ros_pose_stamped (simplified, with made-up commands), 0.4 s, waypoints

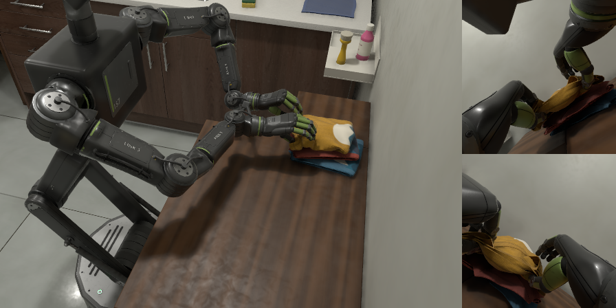R 597 162 80, 73 15 -66, 65 14 75, 44, tips 15 17 124, 21 76 125, 4 76 125, -13 77 122, -28 78 109. L 561 275 66, 88 -4 -47, -47 3 -88, 2, tips 15 -36 125, 20 -54 126, 4 -51 127, -12 -47 122, -28 -49 110. Base. Camera 627 -826 933, -19 69 -70, 96 26 1
right_pose: {position: {x: 0.5974, y: 0.1622, z: 0.0799}, orientation: {x: 0.576, y: 0.708, z: 0.317, w: 0.259}}
right_gripper: {position: 0.0440}
right_thumb: {thumb_x: 0.0152, thumb_y: 0.0173, thumb_z: 0.1241}
right_index: {index_x: 0.0209, index_y: 0.0760, index_z: 0.1251}
right_middle: {middle_x: 0.0042, middle_y: 0.0765, middle_z: 0.1251}
right_ring: {ring_x: -0.0127, ring_y: 0.0769, ring_z: 0.1215}
right_little: {little_x: -0.0278, little_y: 0.0782, little_z: 0.1089}
left_pose: {position: {x: 0.5608, y: 0.2754, z: 0.0656}, orientation: {x: -0.590, y: 0.623, z: -0.370, w: 0.356}}
left_gripper: {position: 0.0015}
left_thumb: {thumb_x: 0.0148, thumb_y: -0.0359, thumb_z: 0.1254}
left_index: {index_x: 0.0201, index_y: -0.0536, index_z: 0.1265}
left_middle: {middle_x: 0.0044, middle_y: -0.0513, middle_z: 0.1266}
left_ring: {ring_x: -0.0123, ring_y: -0.0473, ring_z: 0.1218}
left_little: {little_x: -0.0280, little_y: -0.0494, little_z: 0.1096}
base: {forward: 0.0000, left: 0.0000, turn_left: 0.000}

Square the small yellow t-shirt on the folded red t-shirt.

right_pose: {position: {x: 0.5976, y: 0.1622, z: 0.0799}, orientation: {x: 0.578, y: 0.709, z: 0.313, w: 0.256}}
right_gripper: {position: 0.0305}
right_thumb: {thumb_x: 0.0154, thumb_y: 0.0245, thumb_z: 0.1241}
right_index: {index_x: 0.0209, index_y: 0.0691, index_z: 0.1251}
right_middle: {middle_x: 0.0042, middle_y: 0.0679, middle_z: 0.1251}
right_ring: {ring_x: -0.0127, ring_y: 0.0683, ring_z: 0.1216}
right_little: {little_x: -0.0279, little_y: 0.0677, little_z: 0.1089}
left_pose: {position: {x: 0.5608, y: 0.2755, z: 0.0651}, orientation: {x: -0.589, y: 0.625, z: -0.370, w: 0.355}}
left_gripper: {position: 0.0000}
left_thumb: {thumb_x: 0.0170, thumb_y: -0.0557, thumb_z: 0.1188}
left_index: {index_x: 0.0196, index_y: -0.0393, index_z: 0.1209}
left_middle: {middle_x: 0.0048, middle_y: -0.0452, middle_z: 0.1241}
left_ring: {ring_x: -0.0123, ring_y: -0.0475, ring_z: 0.1218}
base: {forward: 0.0000, left: 0.0002, turn_left: 0.000}
